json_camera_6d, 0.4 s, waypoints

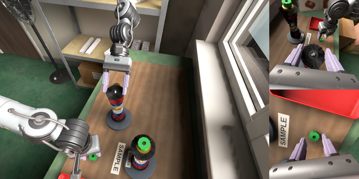R -169 253 514, -2 64 77, -97 18 -17, 45. L -74 3 485, -13 99 1, -99 -13 8, 64. Base. Camera 615, 2 -64 -77
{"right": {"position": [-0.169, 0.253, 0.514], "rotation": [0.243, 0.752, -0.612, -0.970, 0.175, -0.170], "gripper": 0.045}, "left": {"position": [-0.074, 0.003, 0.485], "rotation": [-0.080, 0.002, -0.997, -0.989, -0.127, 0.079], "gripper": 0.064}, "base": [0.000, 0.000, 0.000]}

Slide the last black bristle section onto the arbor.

{"right": {"position": [-0.169, 0.253, 0.514], "rotation": [0.243, 0.752, -0.612, -0.970, 0.175, -0.170], "gripper": 0.045}, "left": {"position": [-0.074, 0.013, 0.496], "rotation": [-0.079, 0.000, -0.997, -0.989, -0.127, 0.079], "gripper": 0.080}, "base": [0.000, 0.000, 0.000]}
